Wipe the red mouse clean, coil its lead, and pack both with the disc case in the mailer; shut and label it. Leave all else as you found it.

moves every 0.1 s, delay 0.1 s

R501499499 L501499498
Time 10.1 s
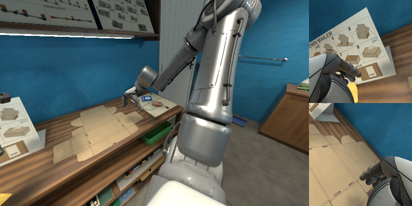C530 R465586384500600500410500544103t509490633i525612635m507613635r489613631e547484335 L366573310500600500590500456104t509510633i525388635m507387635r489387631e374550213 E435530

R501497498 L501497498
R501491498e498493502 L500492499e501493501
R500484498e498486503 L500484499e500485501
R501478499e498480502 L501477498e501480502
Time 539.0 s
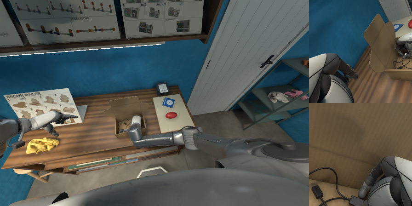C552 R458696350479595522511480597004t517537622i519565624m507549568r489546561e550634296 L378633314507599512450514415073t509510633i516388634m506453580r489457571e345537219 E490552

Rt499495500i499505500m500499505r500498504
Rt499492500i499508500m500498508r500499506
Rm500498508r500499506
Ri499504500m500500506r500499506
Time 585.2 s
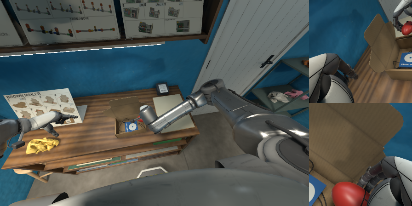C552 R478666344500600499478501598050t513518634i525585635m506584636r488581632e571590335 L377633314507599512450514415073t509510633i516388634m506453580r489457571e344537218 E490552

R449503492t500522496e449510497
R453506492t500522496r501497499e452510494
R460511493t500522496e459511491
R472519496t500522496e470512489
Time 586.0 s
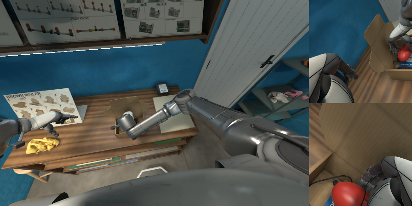C552 R451681342501600499478501597050t513518634i525585635m506584636r489581632e541601329 L378633314507599512450514415073t509510633i516388634m506453580r489457571e345537219 E490552

R502524500t500522496m500492498
R502516499t500522496
R502507500t500522496
R502501500t500522496
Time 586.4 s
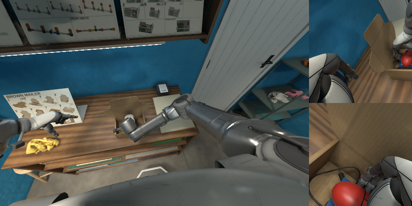C552 R451690342501600499478501597050t513518634i525585635m507584636r489581632e540606325 L378633314507599512450514415073t509510633i516388634m506453580r489457571e345537218 E490552

Rt500522496
Rt500522496
Rt500522496
Rt500522496
R501498500t500522496
Rt500522496
Rt500522496
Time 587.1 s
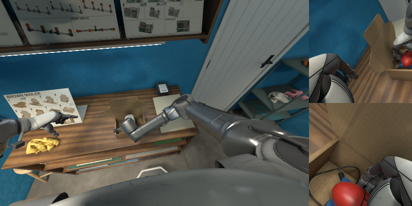C552 R451690342500600500478500597050t513518634i525585635m507584636r489581632e540606325 L378633314507599512450514415073t509510633i516388634m506453580r489457571e345537218 E490552

Rt500522496
Rt500522496
Rt500522496
Rt500522496
Rt500522496
Rt500522496
Rt500522496
Rt500518497i499489499m500494499
Rt500507499i500496499m500498499r500499500
Rt500499500i500501500m500501500r500501500
hold
Ri500501500m500501500r500501500
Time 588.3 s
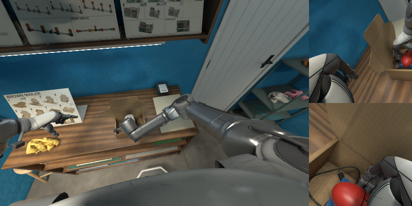C552 R451690342500600500478500597053t513516634i525586635m507585635r489581632e540606325 L378633314507599512450514415073t509510633i516388634m506453580r489457571e345537218 E490552

Rt500499500i500501500m500501500r500502500
Rt500498500i500503500m500503500r500503500
Rt499494500i500506500m500506500r500508500
Rt499493500i500507500m500507500r500511500
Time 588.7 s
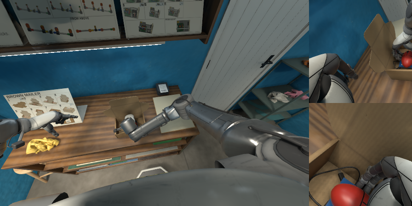C552 R451690342500600500478500597057t513514634i525588636m507588636r489584632e540606325 L378633314507599512450514415073t509510633i516388634m506453580r489457571e345537219 E490552

Ri500504500
hold
hold
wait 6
R501497499
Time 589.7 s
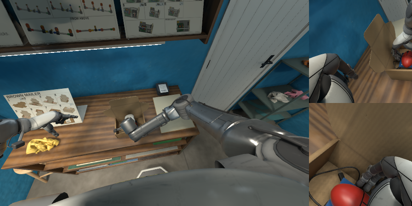C552 R451690342500600500478500597069t512508634i525593636m507594636r489594632e540606325 L378633314507599512450514415073t509510633i516388634m506453580r489457571e345537219 E490552

R502480498
R502461497e505482514
R505452496e507476517
R509451495e510476516
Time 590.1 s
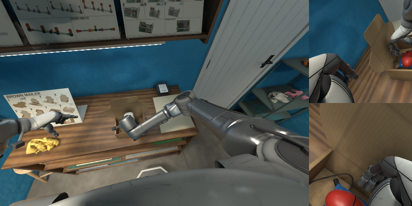C552 R452679341500600500478500597069t512508634i525593636m507594636r489594632e542603328 L378633314507599512450514415073t509510633i516388634m506453580r489457571e345537218 E490552

R518454494e517478515
R528457492e525479515
R536460493e532480513
R540462495500499500500e536479511
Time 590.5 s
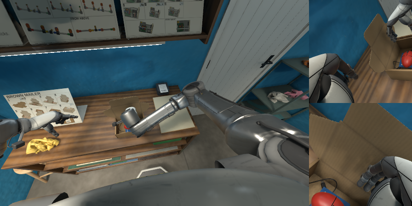C552 R461660339499600500478500597069t512508634i525593636m507594636r489594632e550593334 L378633314507599512450514415073t509510633i516388634m506453580r489457571e345537218 E490552

R543466500503495501500e544477509
R546470505506491502500e552475506
R548473509508489503500e559473501
R549474510508489504500e563472495
